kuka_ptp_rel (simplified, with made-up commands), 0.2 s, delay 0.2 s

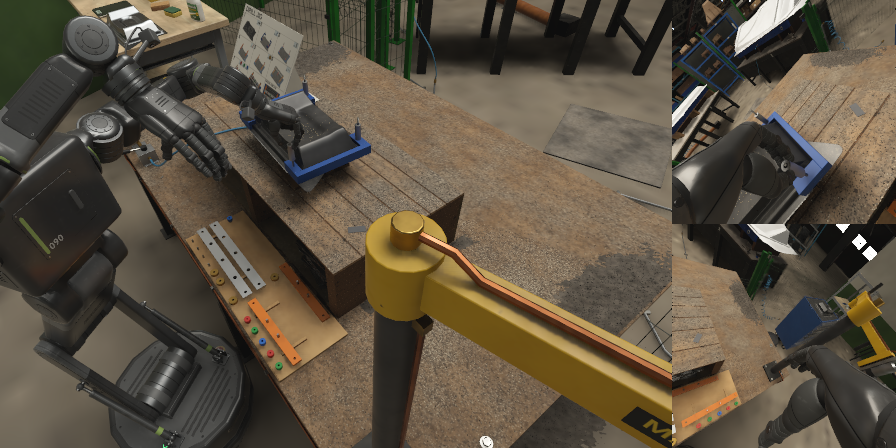R joints 130 3 -80 71 -90 101 -111, 431 71 638, -1 0 -100, 100 0 -1, 96, tips 15 -12 123, 21 106 124, 4 106 125, -13 107 122, -28 104 102. L joints 64 86 -45 119 61 -90 64, 405 458 394, 4 2 -100, -81 -58 -4, 8, tips 14 -35 124, 24 -57 126, 6 -59 125, -10 -43 56, -22 -42 51. Torso joints 378. Base. Camera 885 -399 1090, -27 63 -73, 94 33 -5

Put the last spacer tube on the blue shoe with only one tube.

L: PTP_REL {A1 -0.63, A2 0.25, A3 -0.44, A4 0.15, A5 -0.44, A6 0.88, A7 0.46}
L: GRIP(0.0)
